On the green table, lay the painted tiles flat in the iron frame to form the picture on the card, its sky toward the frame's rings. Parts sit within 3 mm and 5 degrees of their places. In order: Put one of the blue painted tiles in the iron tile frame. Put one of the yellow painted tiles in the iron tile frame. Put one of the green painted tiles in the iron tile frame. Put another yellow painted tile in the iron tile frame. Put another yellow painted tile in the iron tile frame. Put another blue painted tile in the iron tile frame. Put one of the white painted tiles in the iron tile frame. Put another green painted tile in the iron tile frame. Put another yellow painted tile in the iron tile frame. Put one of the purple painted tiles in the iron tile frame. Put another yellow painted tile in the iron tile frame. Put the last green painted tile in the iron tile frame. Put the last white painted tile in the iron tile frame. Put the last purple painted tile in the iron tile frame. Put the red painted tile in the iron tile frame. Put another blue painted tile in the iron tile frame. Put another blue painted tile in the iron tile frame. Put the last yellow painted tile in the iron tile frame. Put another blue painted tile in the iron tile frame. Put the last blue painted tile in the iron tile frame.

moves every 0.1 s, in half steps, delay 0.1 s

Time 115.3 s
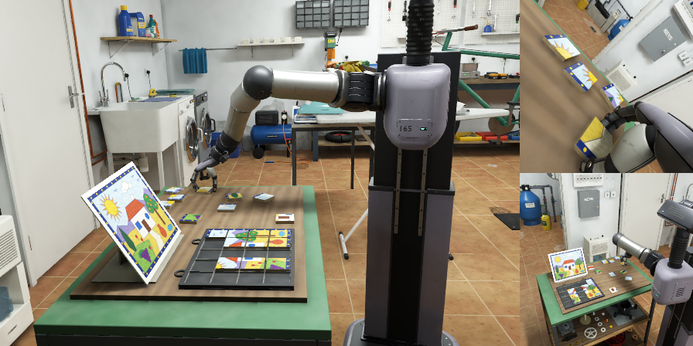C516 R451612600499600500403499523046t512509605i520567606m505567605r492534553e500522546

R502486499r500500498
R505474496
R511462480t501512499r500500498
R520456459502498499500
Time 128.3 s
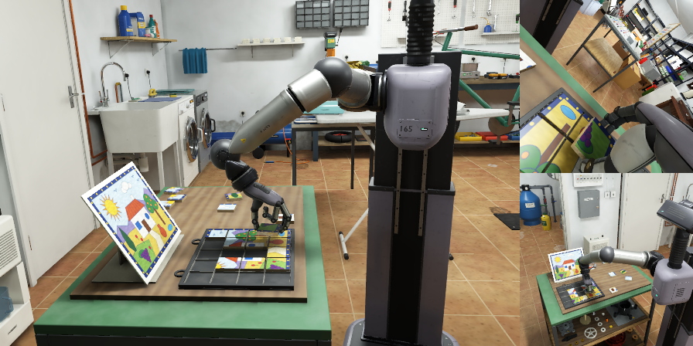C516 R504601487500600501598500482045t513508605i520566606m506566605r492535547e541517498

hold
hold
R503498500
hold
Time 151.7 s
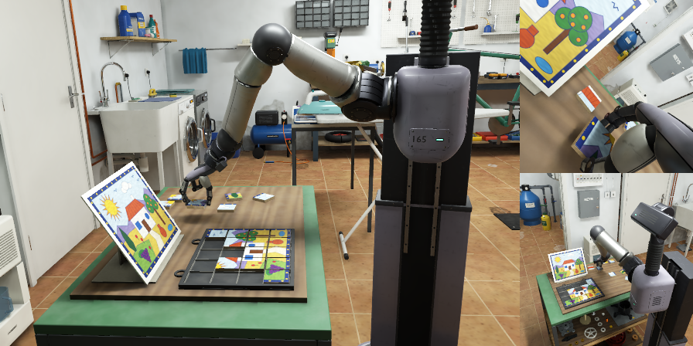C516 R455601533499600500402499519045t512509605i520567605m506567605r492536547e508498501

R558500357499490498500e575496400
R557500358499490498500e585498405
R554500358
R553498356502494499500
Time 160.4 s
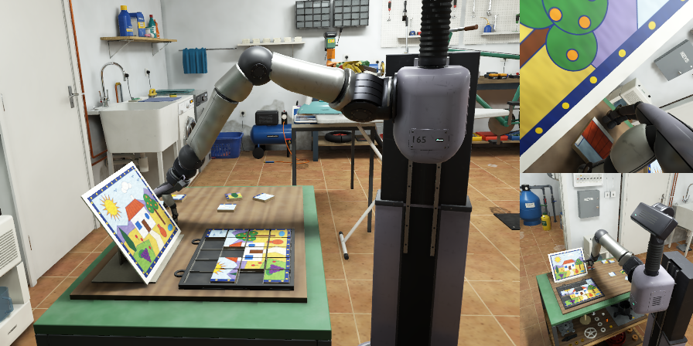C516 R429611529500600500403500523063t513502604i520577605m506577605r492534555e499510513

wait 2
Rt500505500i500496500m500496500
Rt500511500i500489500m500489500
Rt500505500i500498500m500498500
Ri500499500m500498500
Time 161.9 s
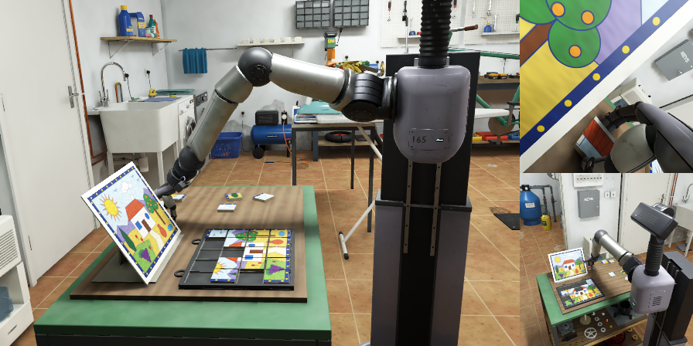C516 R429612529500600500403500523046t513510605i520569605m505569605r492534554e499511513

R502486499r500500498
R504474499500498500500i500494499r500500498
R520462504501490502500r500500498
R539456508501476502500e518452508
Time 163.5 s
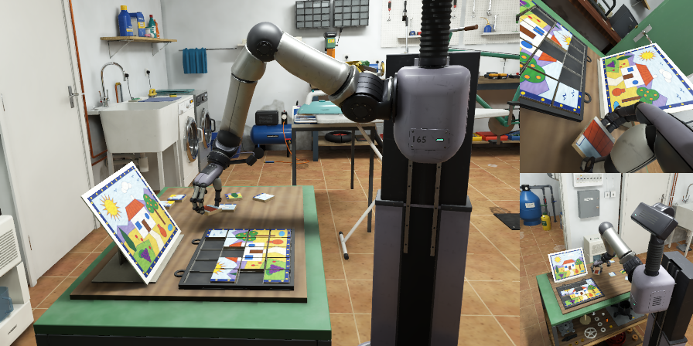C516 R463601524496600496440494420045t513510605i520568605m505568605r492535548e504497517

R528498441496416501500
R524498437496418501500
R520500435496418501500
R518500432497418500500
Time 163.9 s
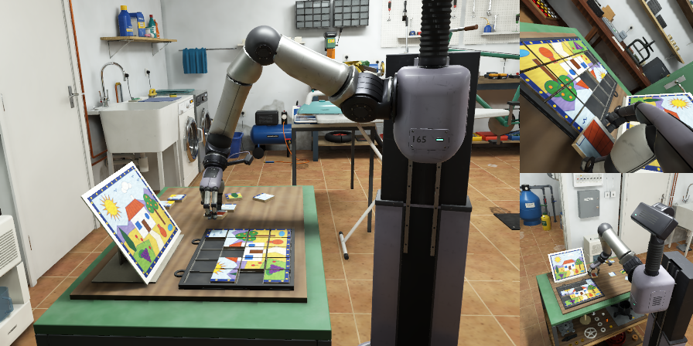C516 R468601514499600492486492401045t513510605i520568605m505568605r492535548e503499516

R513498430497416500500
R514498427496416498500e494528471
R514498427496418498500
R515498429496418498500
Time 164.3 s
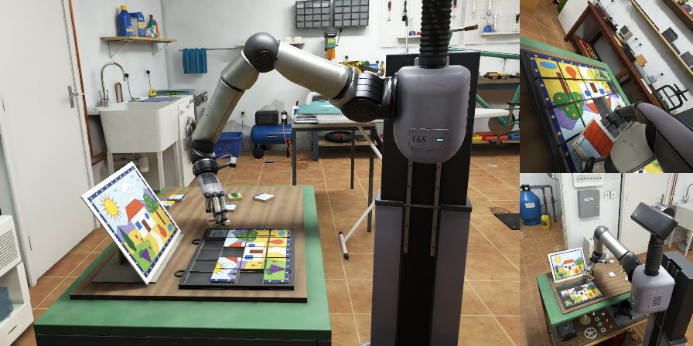C516 R471601502503600491534490407045t513510605i520568605m505568605r492535548e502503511

R516498430497418497500
R518498432497418497500
R520498432497418497500
R523500435497418497500
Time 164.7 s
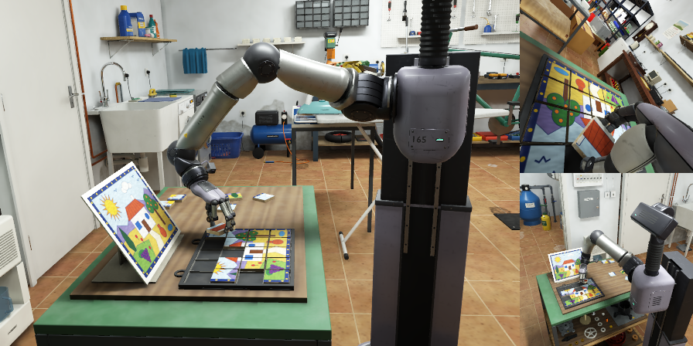C516 R473601490509599492574488434045t513510605i520568605m505568605r492535548e502509503

R525504444497424497500e512538450
R528510452499434496500e512538455
R525518465500448497500
R519522476499462498500
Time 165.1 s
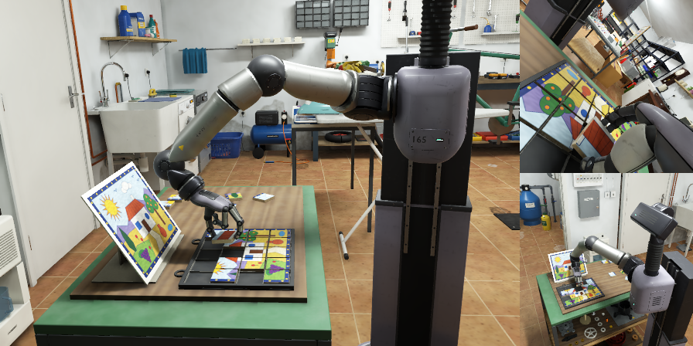C516 R477602480514599496595485474045t513510605i520568605m505568605r492535548e504516494

R512516487500476500500
hold
hold
hold
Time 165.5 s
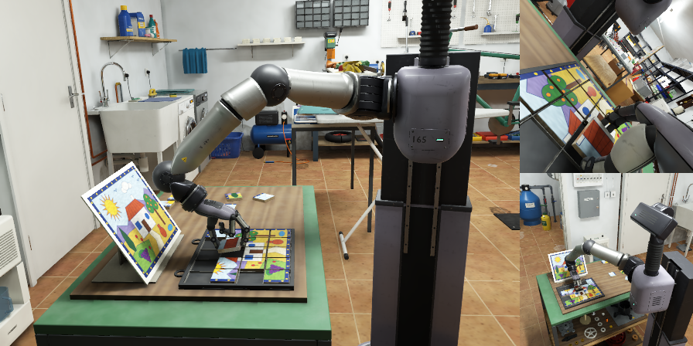C516 R480605477515599499598485491045t513510605i520568605m505568605r492535548e505520490

R503498500
hold
R503504500497500500500
R501514502496498498500
R503522503496498498500
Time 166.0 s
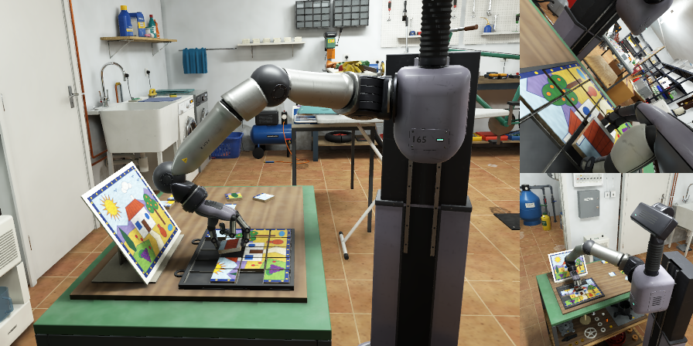C516 R480606477515599498598484492045t513510605i520568605m505568605r492535548e505520490

R501520502t500513499r500501499
R503514500
hold
hold
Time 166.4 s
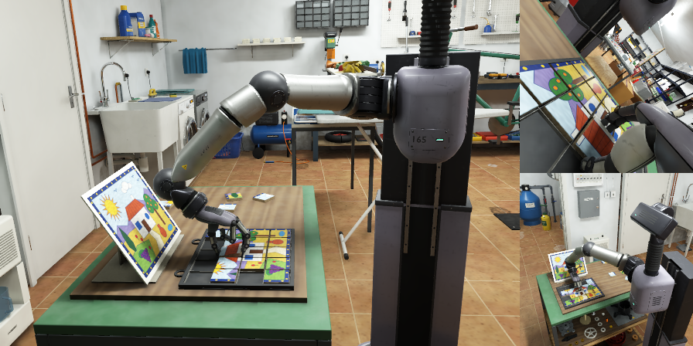C516 R480609477516599497598484493045t513510605i520568605m505568605r492536547e505523490

hold
R500500500497502500500
R502500499497504500500
R502500499
hold
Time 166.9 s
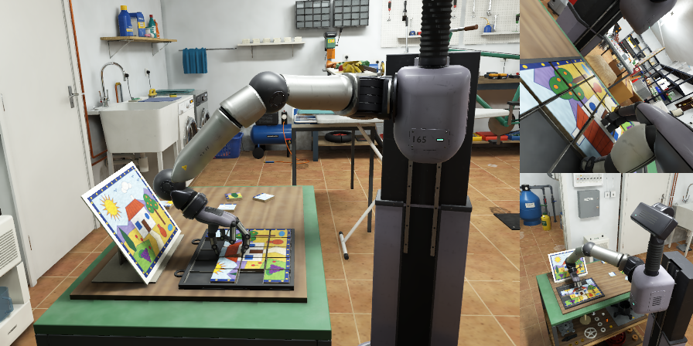C516 R480610477516599496598483492045t513510605i520568605m505568605r492536547e504523490

hold
R507498499497502500500
R513498499497504500500
R513498499497504500500
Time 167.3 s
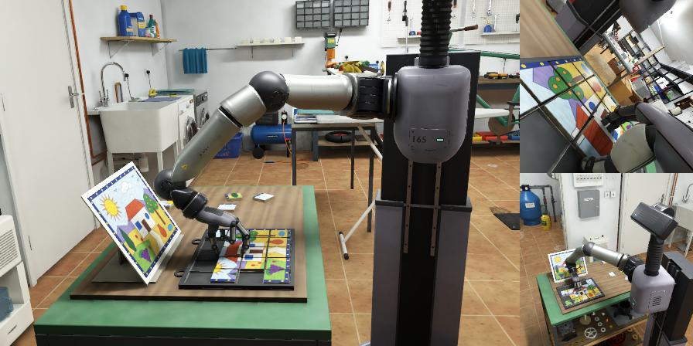C516 R480610477516599495598483491045t513510605i520568605m505568605r492536547e504523490

hold
hold
hold
R504502502497502497500
R507502502
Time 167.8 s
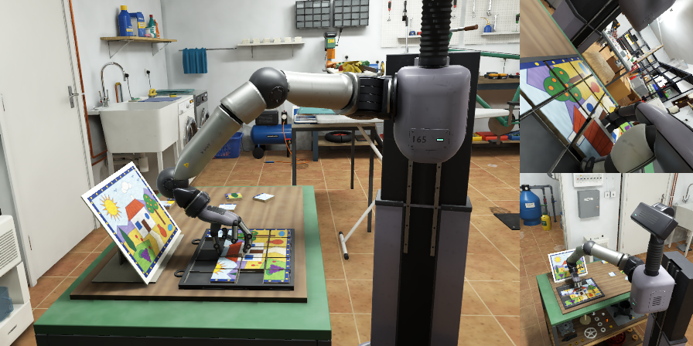C516 R481609477516599494598484490045t513510605i520568605m505568605r492536547e505521491

R507502502497502497500
R507502502
hold
hold
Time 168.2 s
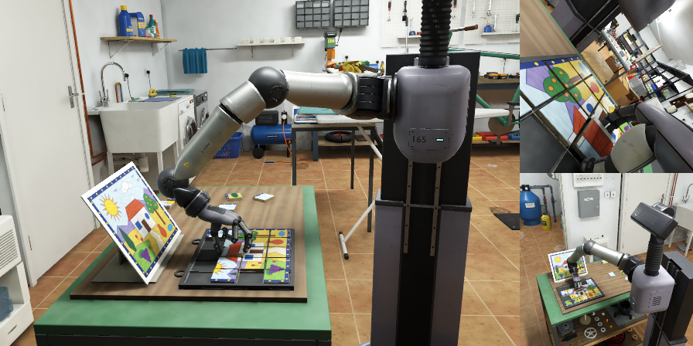C516 R481609477516598492598483489046t512509605i520567605m505567605r492536547e504521491

Rt501510499i499497500m500496499
Rt500504500i500499500m500499500
Rt500499500i500501500m500501500
Rt500498500i500502500m500502500
Rt500497500i500504500m500504500
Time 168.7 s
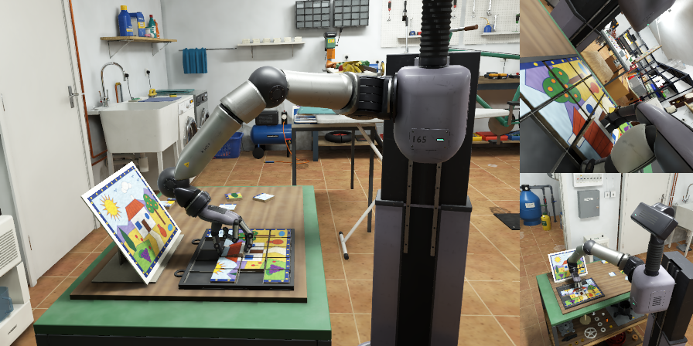C516 R482609477517598492598483489048t511507605i520568605m505568606r492536547e504521491

Rt500496500i500505500m500505500
Rt501492500i500508500m500508500r500499504
Rt501491500r500497505
Rt502491500r500498506
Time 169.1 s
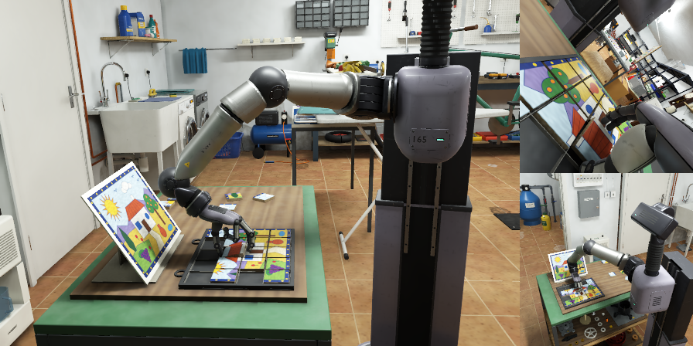C516 R482609477517598492598482489056t511506605i520575605m505575606r492536548e504521491

Rt502491499r500499505
Rt502495499r500500504
hold
R501498502
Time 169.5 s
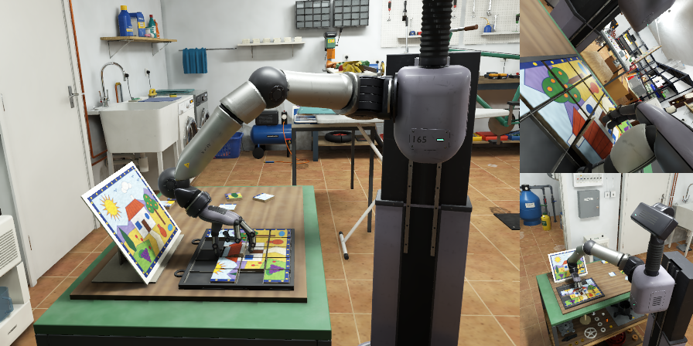C516 R482609477517598492598482489065t512499604i520577605m505577605r492534555e504521491

R501486502
R500470503500502500500
R496456514500512500500t500503500
R491454529501524502500t499505501
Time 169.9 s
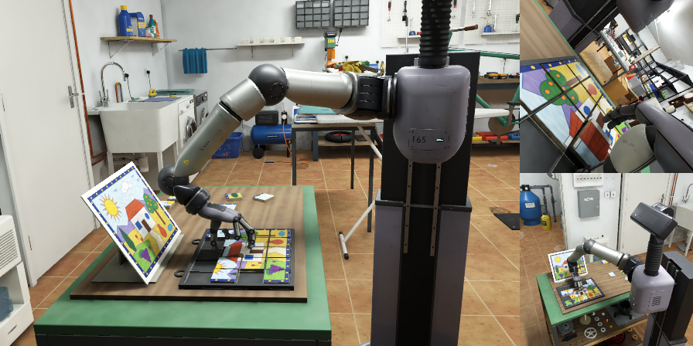C516 R482607477517598492598482488068t513496604i520577605m505577605r492534555e505519491

R479466550501542502500
R470480569503556503500
R461492584503570503500t500501500
R459496594503578503500
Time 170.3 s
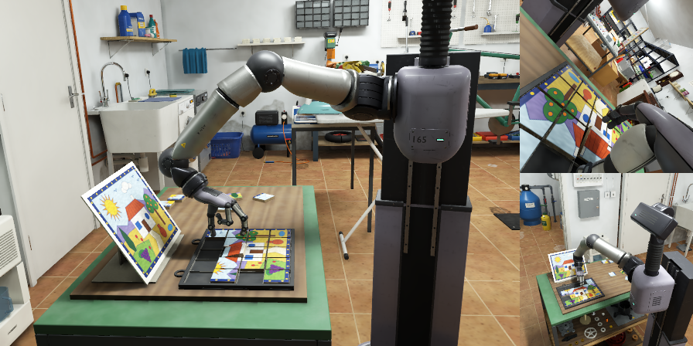C516 R477601486513599489592484464063t513501605i520577605m505577605r492534555e503513497

R458498598503584503500
R456498599505586503500
R455500600505586503500
R455500600506586500500
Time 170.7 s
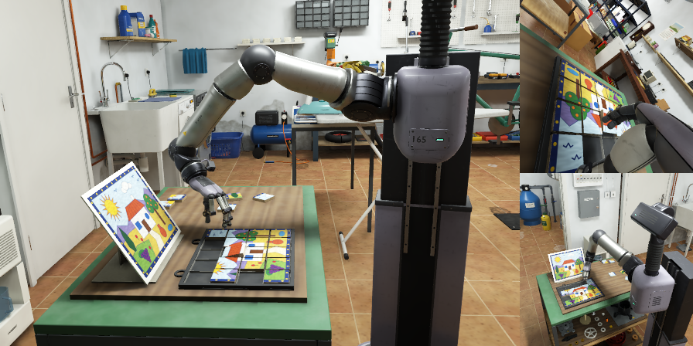C516 R469601502505599486564486424063t513501605i520577605m505577605r492534555e500509509

R455500600506586500500e491496560
R455498600506586500500
R456498599506586500500
R455498597506586500500
